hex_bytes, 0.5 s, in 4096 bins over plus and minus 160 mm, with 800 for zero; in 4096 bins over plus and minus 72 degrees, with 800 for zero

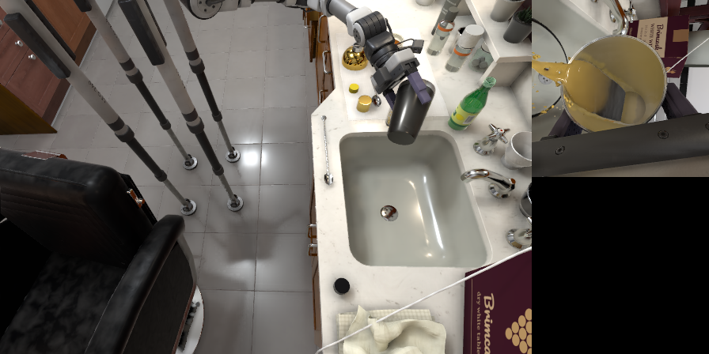R 298 561 473, 38 34 -86, 24 -94 -26, 76. Camera 1565, -8 88 47, 100 9 0

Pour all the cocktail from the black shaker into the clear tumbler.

80F81A7E47BA7DA7AF64D
